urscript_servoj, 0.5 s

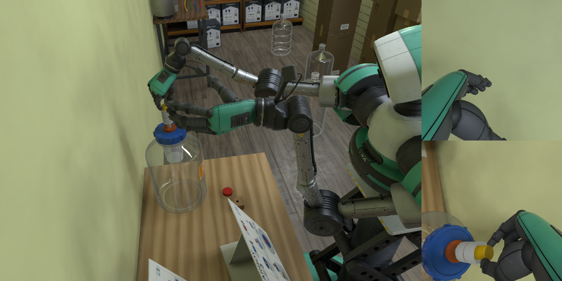R joints 85 29 -22 46 44 -90 -49, 670 -378 1165, 11 -29 -95, 76 64 -10, 11, tips 14 29 124, 15 64 125, 7 45 62, -10 43 56, -22 42 51. L joints 58 -20 -9 113 -8 -76 99, 567 31 1432, 64 -75 16, -77 -63 13, 96, tips 15 12 123, 21 -106 124, 4 -106 125, -13 -107 122, -28 -104 102. Torso joints 301. Base. Camera 571 617 1763, -5 -78 -62, -99 11 -7
servoj([1.4847, 0.5020, -0.3899, 0.8031, 0.7761, -1.5768, -0.8562]) # right
rq_move(227) # right
set_thumb([0.014, 0.029, 0.124]) # right
set_index([0.015, 0.064, 0.125]) # right
set_middle([0.007, 0.045, 0.062]) # right
set_ring([-0.010, 0.043, 0.056]) # right
set_little([-0.022, 0.042, 0.051]) # right
servoj([1.0091, -0.3451, -0.1516, 1.9704, -0.1473, -1.3209, 1.7249]) # left
rq_move(0) # left
set_thumb([0.015, 0.012, 0.123]) # left
set_index([0.021, -0.106, 0.124]) # left
set_middle([0.004, -0.106, 0.125]) # left
set_ring([-0.013, -0.107, 0.122]) # left
set_little([-0.028, -0.104, 0.102]) # left
set_torso([0.301])
set_base([0.000, 0.000, 0.0000])

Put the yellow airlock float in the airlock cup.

servoj([1.4748, 0.5063, -0.3873, 0.8217, 0.7784, -1.5825, -0.8491]) # right
rq_move(255) # right
set_thumb([0.015, 0.037, 0.122]) # right
set_index([0.016, 0.055, 0.123]) # right
set_middle([0.007, 0.045, 0.063]) # right
set_little([-0.021, 0.041, 0.051]) # right
set_base([0.000, 0.000, 0.0003])
